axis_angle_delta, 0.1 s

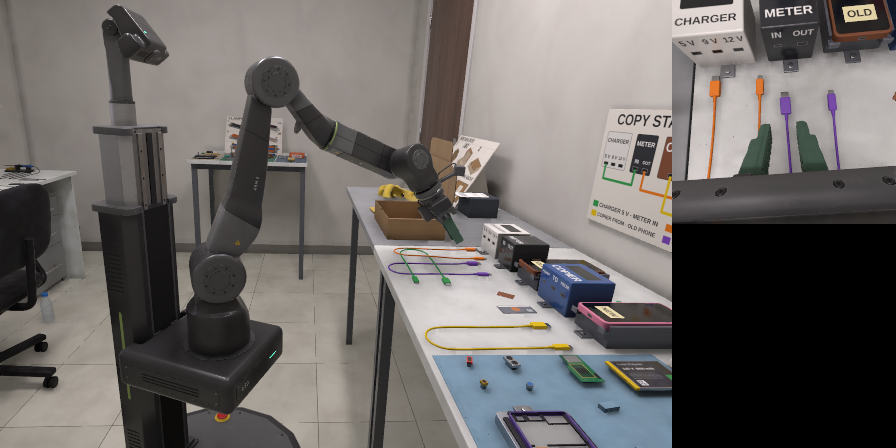R 561 296 76, 53 22 -82, 39 -92 0, 25. Base. Camera 596 -755 382, -31 91 -27, 94 33 4

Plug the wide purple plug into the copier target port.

position: 0.2 0.3 -0.1; rotation: 0.72 -0.64 0.27 0.2
base: 0.0 0.0 0.0
